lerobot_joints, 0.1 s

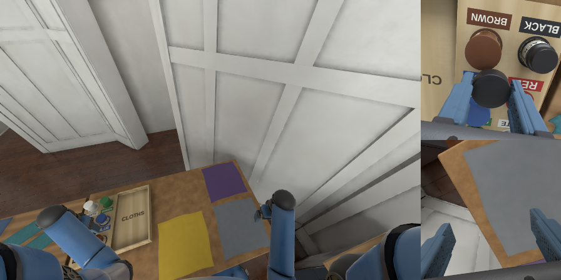R joints 16 -14 128 0 -114 -16, 337 -285 120, 0 0 -100, 0 100 0, 94. L joints 57 9 102 1 -110 -42, 315 551 106, 0 -1 -100, -24 97 -1, 44. Torso joints 725. Base. Camera 132 -3 875, 71 -3 -70, -4 -100 0
{"right_j1.pos": 16.0, "right_j2.pos": -13.9, "right_j3.pos": 128.4, "right_j4.pos": 0.2, "right_j5.pos": -113.8, "right_j6.pos": -15.9, "right_grip.pos": 100, "left_j1.pos": 56.8, "left_j2.pos": 8.8, "left_j3.pos": 101.6, "left_j4.pos": 1.1, "left_j5.pos": -110.3, "left_j6.pos": -42.4, "left_grip.pos": 47, "t1.pos": 724.9, "forward.pos": 0.0, "left.pos": 0.0, "turn_left.pos": 0.0}

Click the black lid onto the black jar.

{"right_j1.pos": 16.0, "right_j2.pos": -13.9, "right_j3.pos": 128.4, "right_j4.pos": 0.2, "right_j5.pos": -113.8, "right_j6.pos": -15.9, "right_grip.pos": 100, "left_j1.pos": 61.6, "left_j2.pos": 10.2, "left_j3.pos": 99.8, "left_j4.pos": 0.7, "left_j5.pos": -109.8, "left_j6.pos": -47.3, "left_grip.pos": 36, "t1.pos": 724.9, "forward.pos": 0.0, "left.pos": -0.2, "turn_left.pos": 0.0}
